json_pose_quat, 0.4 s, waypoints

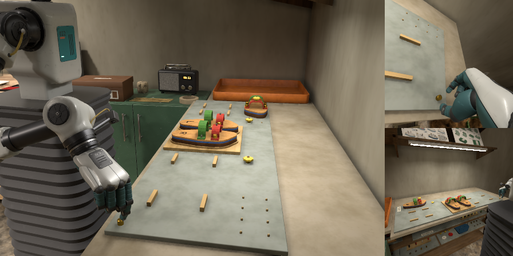R 446 -411 49, 0 0 -100, 94 -33 0, 15, tips 15 26 124, 15 68 125, 7 43 74, -10 40 66, -21 39 59. Base. Camera 761 -917 429, -26 91 -33, 96 28 -1
{"arm": {"position": [0.446, -0.411, 0.049], "rotation": [0.001, 0.817, 0.577, -0.001], "gripper": 0.015, "thumb": [0.015, 0.026, 0.124], "index": [0.015, 0.068, 0.125], "middle": [0.007, 0.043, 0.074], "ring": [-0.010, 0.040, 0.066], "little": [-0.021, 0.039, 0.059]}, "base": [0.000, 0.000, 0.000]}

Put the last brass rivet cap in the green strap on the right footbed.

{"arm": {"position": [0.450, -0.404, 0.029], "rotation": [0.001, 0.817, 0.577, 0.000], "thumb": [0.015, 0.025, 0.124], "middle": [0.006, 0.043, 0.074]}}
